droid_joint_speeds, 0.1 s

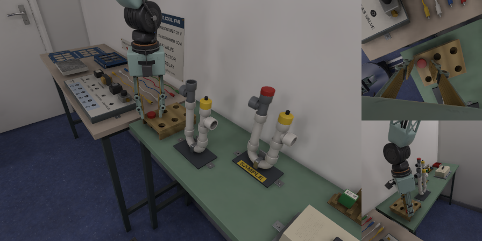R joints -9 55 96 0 30 -51, 847 130 68, 0 0 -100, 87 -50 0, 55. Torso joints 225. Camera 512 -493 517, 50 65 -58, 79 -61 1

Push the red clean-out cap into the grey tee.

[0.00, 0.00, 0.00, 0.00, -0.01, 0.00, 0.89, 0.000]
